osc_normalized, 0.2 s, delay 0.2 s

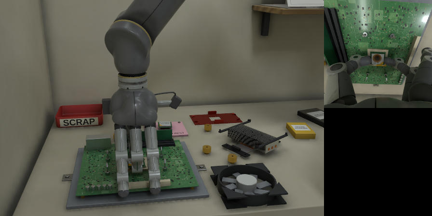R 608 173 29, 0 0 -100, -64 77 0, 32, tips 0 -30 158, 30 118 163, 0 26 160, -30 118 162. Base. Camera 202 707 398, 50 -80 -34, -85 -53 0

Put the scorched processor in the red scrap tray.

[0.000, 0.001, 0.009, 0.000, 0.000, 0.000, 0.78, 0.000, 0.006, -0.001, 0.000, -0.027, 0.016, 0.000, 0.000, 0.000, 0.000, -0.025, 0.012, 0.000, 0.000, 0.000]
